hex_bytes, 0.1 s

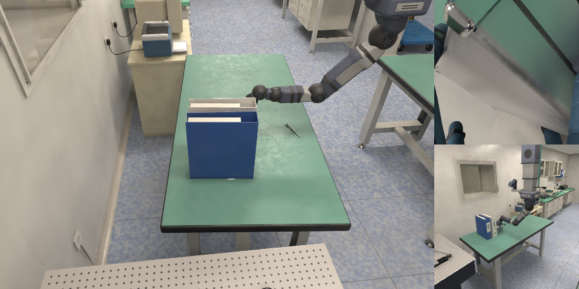R 43 965 1297, -60 80 0, 0 0 -100, 135, tips 0 -78 147, 102 0 139, 0 73 148, -100 0 140. Base. Camera 1049, 0 64 77, 100 0 0

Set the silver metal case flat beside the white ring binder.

81384981780080080033E800800800800800800800800800800800800800800800
